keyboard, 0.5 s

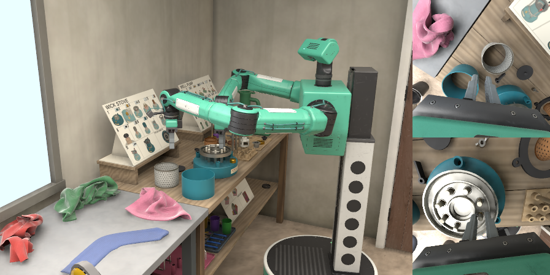R 77 666 1998, 1 100 0, 30 0 95, 18. L -147 588 1769, -1 100 0, -9 0 100, 17. Base. Camera 1570, 0 30 95, 100 0 0

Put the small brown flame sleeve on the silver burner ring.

R> a3 r26 w15 z8
